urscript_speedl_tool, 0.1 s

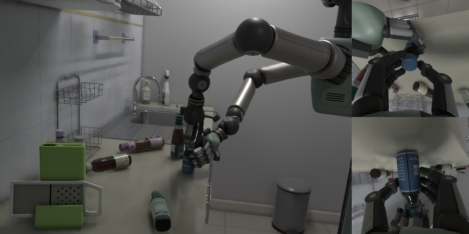R 80 438 1218, -70 45 -55, 61 -3 -80, 38, tips 0 -30 145, 23 26 146, 0 27 146, -23 23 146. L 76 372 1215, -7 99 13, -35 10 -93, 30, tips 0 23 145, 23 -17 146, 0 -25 147, -23 -18 145. Base. Camera 502, 1 22 97, 100 -6 0

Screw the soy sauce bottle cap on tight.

speedl(in_tool([0.000, 0.000, 0.000, 0.00, 0.00, 0.00]), a=5) # right
rq_move(207) # right
set_thumb([0.000, 0.000, 0.000]) # right
set_index([0.000, 0.000, 0.000]) # right
set_middle([0.000, 0.000, 0.000]) # right
set_ring([0.000, 0.000, 0.000]) # right
speedl(in_tool([-0.004, 0.003, 0.000, 0.12, 0.15, 1.36]), a=5) # left
rq_move(225) # left
set_thumb([0.000, 0.000, 0.000]) # left
set_index([0.000, 0.000, 0.000]) # left
set_middle([0.000, 0.000, 0.000]) # left
set_ring([0.000, 0.000, 0.000]) # left
set_base([0.000, 0.000, 0.00])
